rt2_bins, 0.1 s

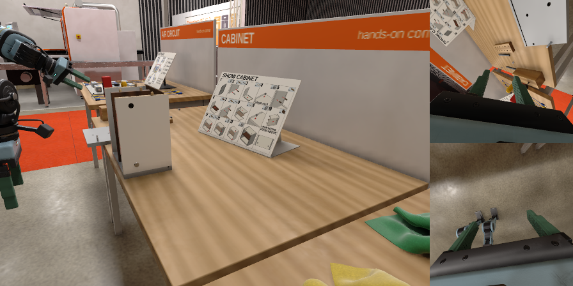R 332 -281 833, 0 0 -100, 0 -100 0, 106. L 540 318 989, 83 18 -53, -50 67 -55, 51. Base. Camera 460 -969 1139, 45 83 -33, 88 -48 1

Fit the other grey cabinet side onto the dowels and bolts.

0 128 128 128 128 128 128 10 126 124 122 150 131 116 138 128 128 128
